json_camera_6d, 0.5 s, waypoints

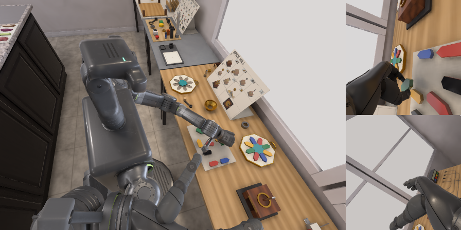R 75 117 240, 79 -48 37, 61 68 -41, 96, tips 15 -12 123, 21 106 124, 4 106 125, -13 107 122, -28 104 102. L 296 152 906, 17 16 97, -89 -41 22, 11, tips 15 -28 124, 15 -64 125, 6 -44 65, -10 -41 57, -21 -40 53. Base. Camera 1695, 6 -58 -82
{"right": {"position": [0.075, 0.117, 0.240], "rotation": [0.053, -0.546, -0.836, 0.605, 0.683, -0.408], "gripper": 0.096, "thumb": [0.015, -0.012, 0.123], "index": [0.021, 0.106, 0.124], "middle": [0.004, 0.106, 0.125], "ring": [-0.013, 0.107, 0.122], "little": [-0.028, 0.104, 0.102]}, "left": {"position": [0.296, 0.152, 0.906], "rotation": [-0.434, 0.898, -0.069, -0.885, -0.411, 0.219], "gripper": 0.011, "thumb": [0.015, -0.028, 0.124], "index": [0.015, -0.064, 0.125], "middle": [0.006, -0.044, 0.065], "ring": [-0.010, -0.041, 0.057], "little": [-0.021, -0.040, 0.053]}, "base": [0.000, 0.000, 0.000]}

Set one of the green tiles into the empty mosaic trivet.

{"right": {"position": [0.074, 0.116, 0.241], "rotation": [0.052, -0.547, -0.835, 0.605, 0.683, -0.410], "gripper": 0.096, "thumb": [0.015, -0.012, 0.123], "index": [0.021, 0.106, 0.124], "middle": [0.004, 0.106, 0.125], "ring": [-0.013, 0.107, 0.122], "little": [-0.028, 0.104, 0.102]}, "left": {"position": [0.242, 0.041, 0.936], "rotation": [-0.568, 0.822, -0.030, -0.787, -0.533, 0.310], "gripper": 0.000, "thumb": [0.016, -0.039, 0.121], "index": [0.017, -0.054, 0.122], "middle": [0.006, -0.045, 0.063], "ring": [-0.010, -0.043, 0.056], "little": [-0.021, -0.041, 0.051]}, "base": [0.000, 0.000, 0.000]}
